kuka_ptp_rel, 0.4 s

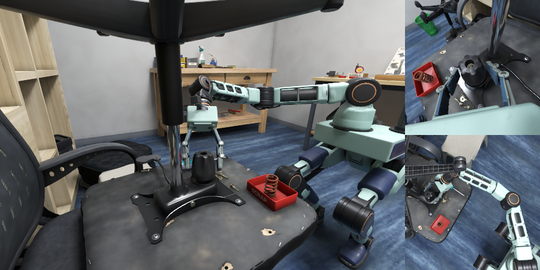R joints 52 98 107 66 113 -73 -56, 707 -42 628, 31 66 -68, 91 -41 2, 77. Torso joints 26. Base. Camera 942 390 886, -45 -83 -33, -88 47 0

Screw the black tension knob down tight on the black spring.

PTP_REL {A1 -0.07, A2 0.01, A3 0.10, A4 -0.50, A5 0.19, A6 -0.29, A7 -0.40}
GRIP(36.4)
